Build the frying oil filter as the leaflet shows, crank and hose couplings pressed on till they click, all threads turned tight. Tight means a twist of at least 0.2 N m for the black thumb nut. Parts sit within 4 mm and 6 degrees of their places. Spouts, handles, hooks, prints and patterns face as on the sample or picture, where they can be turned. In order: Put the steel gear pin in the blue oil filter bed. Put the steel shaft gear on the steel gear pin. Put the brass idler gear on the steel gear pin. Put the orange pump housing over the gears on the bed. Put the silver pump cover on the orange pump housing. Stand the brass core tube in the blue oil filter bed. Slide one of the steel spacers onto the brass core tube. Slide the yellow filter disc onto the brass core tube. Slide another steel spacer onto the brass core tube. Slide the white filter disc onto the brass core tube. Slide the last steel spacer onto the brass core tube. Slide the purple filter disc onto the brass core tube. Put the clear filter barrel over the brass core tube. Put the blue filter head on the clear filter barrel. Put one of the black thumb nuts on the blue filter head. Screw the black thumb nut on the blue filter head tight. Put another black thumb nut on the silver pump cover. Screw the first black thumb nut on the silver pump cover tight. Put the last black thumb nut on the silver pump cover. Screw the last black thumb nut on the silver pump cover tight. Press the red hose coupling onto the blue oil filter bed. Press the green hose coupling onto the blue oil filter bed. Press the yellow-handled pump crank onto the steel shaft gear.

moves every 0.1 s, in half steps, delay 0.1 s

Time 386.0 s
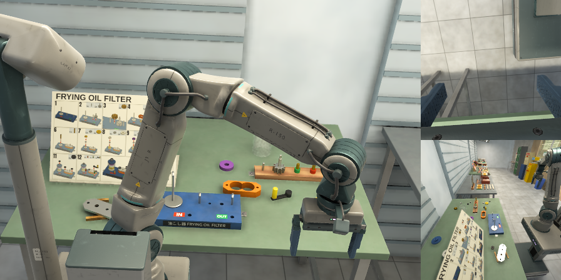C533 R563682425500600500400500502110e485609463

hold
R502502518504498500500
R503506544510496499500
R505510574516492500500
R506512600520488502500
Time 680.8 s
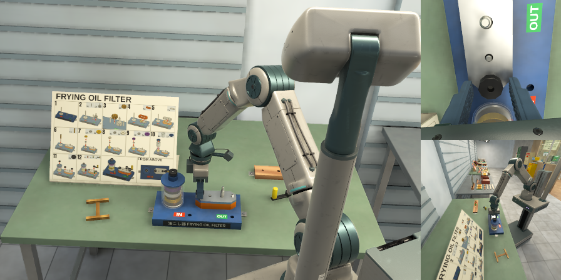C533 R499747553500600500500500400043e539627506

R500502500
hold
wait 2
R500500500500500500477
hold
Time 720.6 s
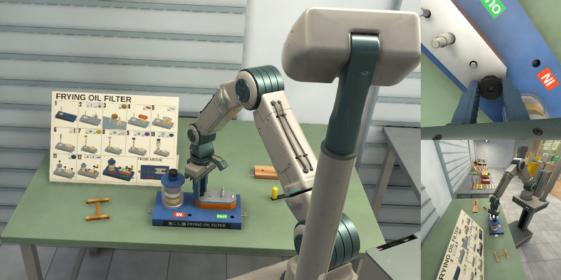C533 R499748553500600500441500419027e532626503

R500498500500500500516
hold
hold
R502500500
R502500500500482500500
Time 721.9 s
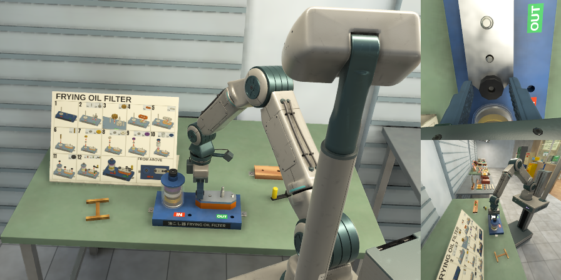C533 R499748553500600500501500400043e538627506

R500500500500502500477
hold
hold
hold
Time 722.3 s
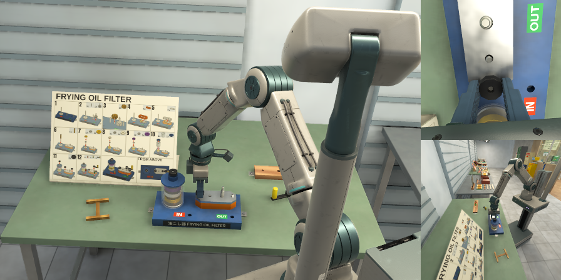C533 R499748553500600500500500400027e538627506

R500500500500504500492
R500500500500512500500
R500500500500512500500
hold
hold
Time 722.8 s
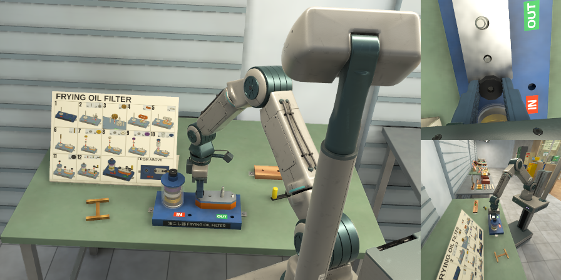C533 R499748553500600500494500400027e538627506

R500500500500500500516
hold
hold
hold
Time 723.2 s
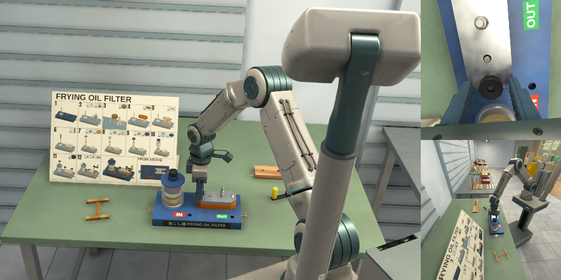C533 R499748553500600500494500400043e538627506

R502500500500496500500
R502500500500466502500
R500500498500434502500
R500500500500420500500
R500500500500422500500
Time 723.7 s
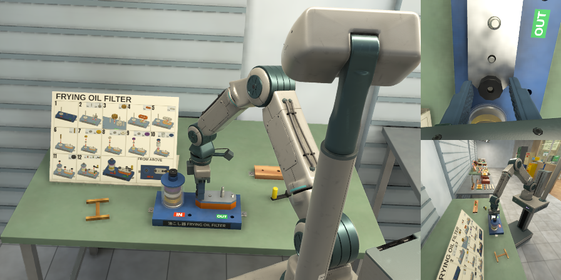C533 R499748553500600500526500404043e542628508

R500498500500452500500
R500498500500484500500
hold
hold
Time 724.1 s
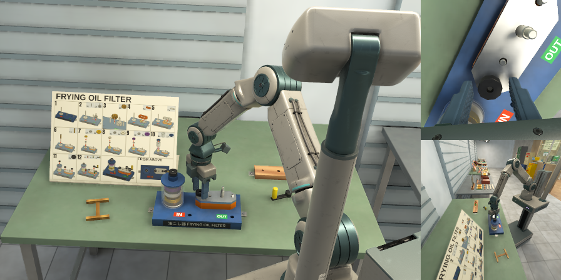C533 R499748553500600500553500415043e544628509

R500500500500500500477
hold
hold
hold
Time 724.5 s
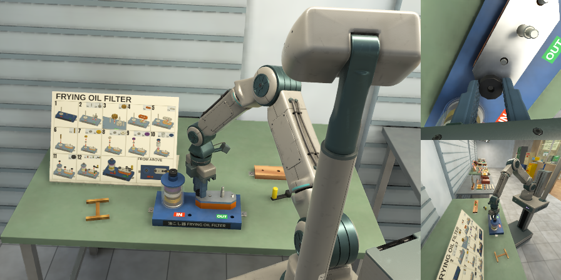C533 R499748553500600500554500416027e544628509

R502500500500508500500
R502500500500540500492
R502500500500574500500
R502500500500590500500
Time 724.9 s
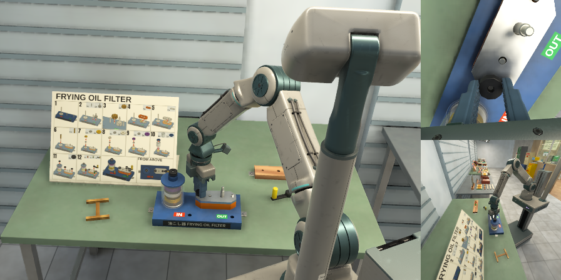C533 R499748553500600500535500406027e541627508

R502500500500586500500
R502500500500554500500
hold
hold
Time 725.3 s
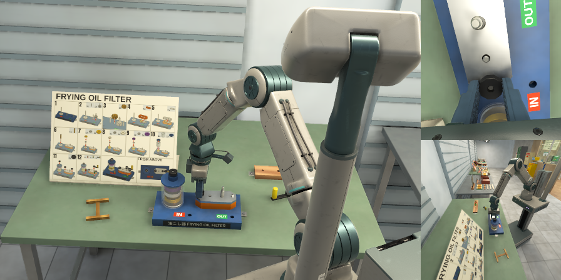C533 R499748553499600500487500401027e538627506

hold
R502500500500542498500
R502500500500578498500
R502500500500558498500
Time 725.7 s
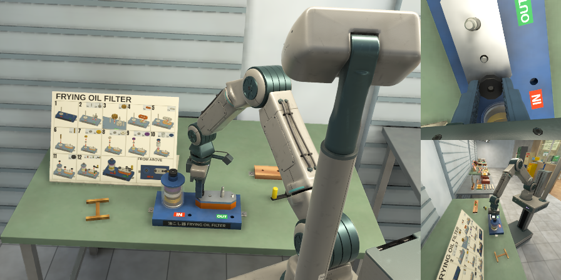C533 R499748553499600500474500403027e536627505

R502500500500520498500
hold
hold
R502500500500504498505
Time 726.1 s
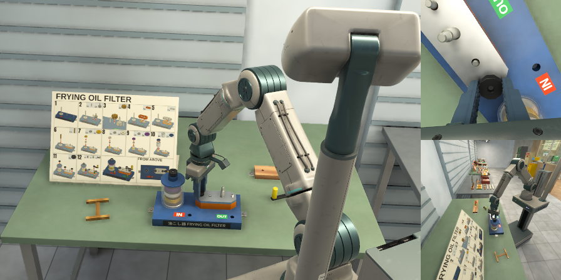C533 R499748553499600500450499413027e534626504

R502500500500508498500
hold
hold
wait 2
R502500500500500498515
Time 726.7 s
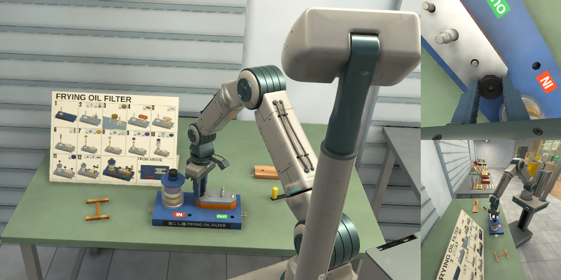C533 R499748553499600500447499415027e534626503

hold
hold
R498498500500500500500
R498498498500482500500
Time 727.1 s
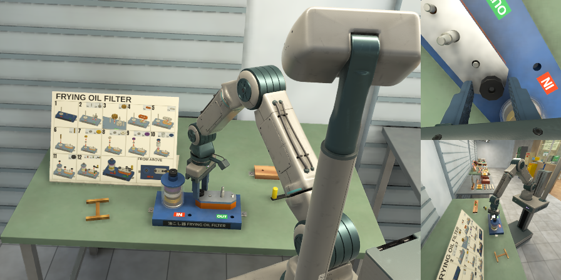C533 R499748553500600500447500415042e533626503

R500500498500448500500
R502500500500424500500
R500500502498418502500
R500500500498436502500
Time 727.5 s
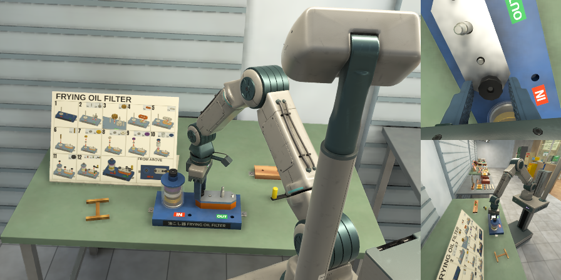C533 R499748553500600500486500401042e538627506

R500500500500470500500
hold
hold
hold
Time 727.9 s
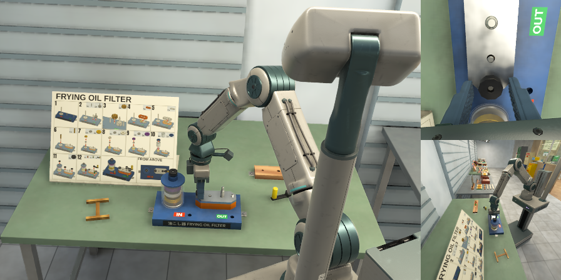C533 R499748553500600500507500400042e539627507

R502500500500500500500
R500500500500492500500
R500500500500454500500
R500502500500412502500
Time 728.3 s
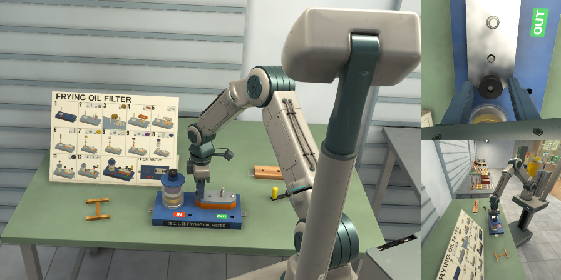C533 R499748553500600500514500401042e539627507

R500502500498392502500
R500500500498390500500
R500498500500390500500
R500500498500398502500
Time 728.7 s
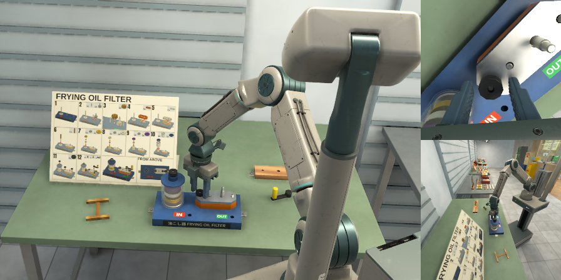C533 R499748553500600500580500441042e547629511

R500500500500436502500
R500500500
hold
R500500498500500500500
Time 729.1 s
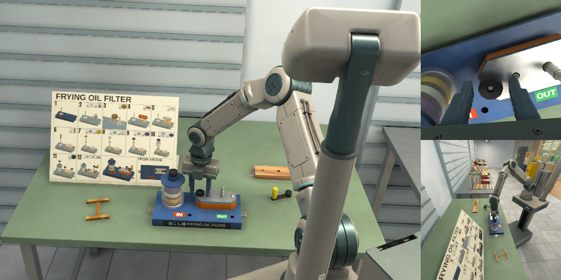C533 R499748553500600500597500476042e551631513

hold
R500500500498500500500
R500498502490500503500
R500496502482500504478
hold
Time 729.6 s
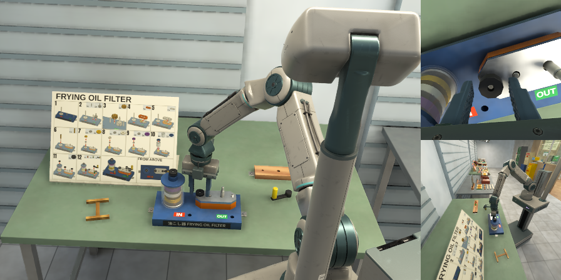C533 R499748553499600497597500476042e552632514

hold
R500498498
R500498498498508500500
R500500498500548500492
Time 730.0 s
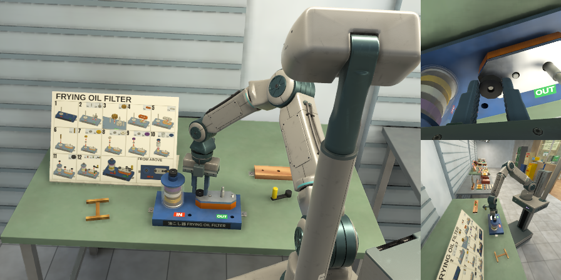C533 R499748554498600492597500475027e554634516

R500500498500592500500
R500500500500612500500
R500500500500614498500
R500498500500614498500
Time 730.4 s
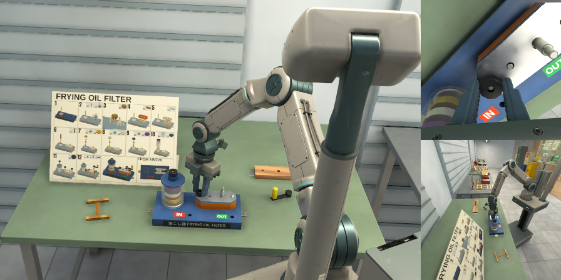C533 R499748554493600494560500420027e550629512

R502498500502614498500
R502498500502614498500
R502498500500616498500
R502498502500616496500
